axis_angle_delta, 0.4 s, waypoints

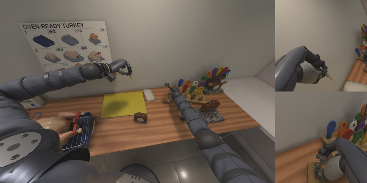R 777 -42 922, 36 34 -87, 87 -46 18, 17, tips 15 30 124, 24 63 125, 7 62 125, -10 41 66, -21 39 59. L 541 240 1217, 51 -29 -81, -80 20 -57, 0, tips 15 -43 124, 24 -53 125, 5 -52 125, -10 -43 56, -22 -42 50. Base. Camera 126 29 1533, 65 25 -72, 35 -94 0

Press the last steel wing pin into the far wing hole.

right position: 0.1 0.1 -0.1; rotation: -0.11 -0.75 -0.65 0.1; gripper: 0.5; thumb: 0.0 0.6 -0.1; index: -0.1 -0.3 -0.1; middle: 0.0 -0.2 -0.1; ring: 0.0 0.0 -0.1; little: 0.1 0.0 -0.1
left position: 0.0 0.0 0.0; thumb: 0.3 -1.4 -0.5; index: -0.2 0.6 -0.3; middle: 0.0 0.8 -0.4; ring: 0.0 0.0 0.0; little: 0.1 0.0 0.0
base: 0.0 0.0 0.0
